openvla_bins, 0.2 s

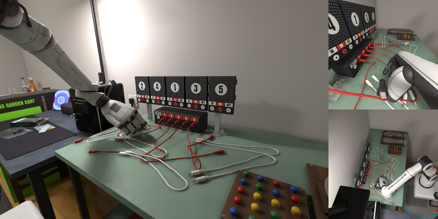R -119 90 770, 41 66 63, 75 15 -65, 7, tips 24 46 155, 25 88 157, 9 62 105, -14 57 93, -30 55 85. Base. Camera 1097, -6 -96 -28

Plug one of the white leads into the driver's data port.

136 128 137 129 127 126 14 128 128 128 128 128 128 128 128 128 128 128 128 128 128 128 128 128 128
